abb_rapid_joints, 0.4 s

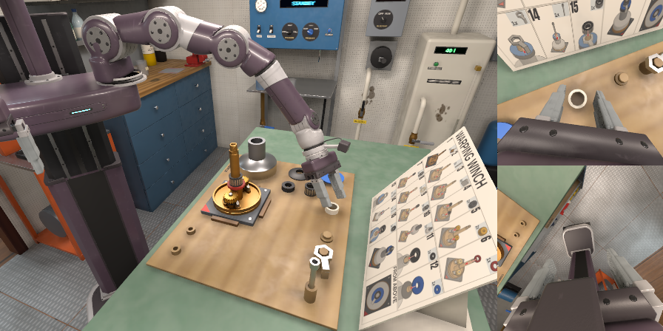R joints -23 13 18 121 0 29 23, 344 -67 292, 0 0 -100, 0 -100 0, 94. L joints 52 83 9 50 68 26 75, 500 601 56, 57 6 -82, 11 -99 0, 50. Torso joints 917. Base. Camera 910 112 548, -74 41 -53, 50 87 -3
T_ROB_R: MoveAbsJ [-23.0,12.5,17.5,120.8,0.1,29.1,22.9], vmax, fine, tool0;
T_ROB_R: g_MoveTo 94.0;
T_ROB_L: MoveAbsJ [51.8,83.4,9.4,50.4,67.5,26.4,75.1], vmax, fine, tool0;
T_ROB_L: g_MoveTo 50.4;
Set_torso [917.3];
Set_base [0.0,0.0,0.0];

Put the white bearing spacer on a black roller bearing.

T_ROB_R: MoveAbsJ [-23.0,12.6,17.5,120.7,0.0,29.3,23.0], vmax, fine, tool0;
T_ROB_L: MoveAbsJ [51.9,85.1,9.1,48.8,67.8,26.3,74.9], vmax, fine, tool0;
